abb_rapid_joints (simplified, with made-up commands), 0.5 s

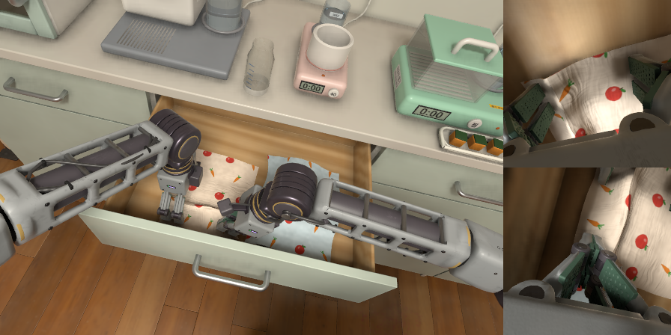R joints 73 -9 -89 74 -106 66 -8, 449 319 709, 1 40 -92, 100 0 1, 0. L joints 106 75 -124 104 89 -71 -64, 506 447 686, 0 0 -100, 100 -2 0, 109. Torso joints 165. Camera 188 304 1354, 55 -1 -83, 18 -98 13
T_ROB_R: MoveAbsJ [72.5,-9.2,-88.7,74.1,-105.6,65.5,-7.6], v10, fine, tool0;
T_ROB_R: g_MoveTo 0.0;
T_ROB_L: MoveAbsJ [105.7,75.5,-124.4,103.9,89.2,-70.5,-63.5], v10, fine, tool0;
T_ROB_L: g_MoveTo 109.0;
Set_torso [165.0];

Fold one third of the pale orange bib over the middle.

T_ROB_R: MoveAbsJ [72.1,-9.4,-88.9,73.9,-105.5,65.5,-7.0], v10, fine, tool0;
T_ROB_L: MoveAbsJ [105.4,74.9,-124.5,103.2,89.5,-70.5,-63.7], v10, fine, tool0;
T_ROB_L: g_MoveTo 108.3;
